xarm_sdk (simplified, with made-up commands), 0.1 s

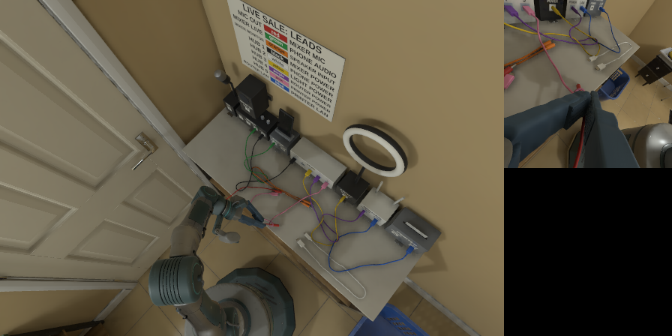R 416 30 916, 12 -78 -61, -96 -25 12, 0. Base. Camera 273 -177 2046, 27 28 -92, 45 -88 -14
arm.set_servo_cartesian([415.7, 30.0, 915.5, 168.7, -51.4, -66.8])
arm.set_gripper_position(0)
base.move(0.0, 0.0, 0.0)

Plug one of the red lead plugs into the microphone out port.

arm.set_servo_cartesian([416.1, 22.3, 930.2, 170.8, -40.4, -66.4])
arm.set_gripper_position(1)
base.move(0.0, 0.2, 0.0)
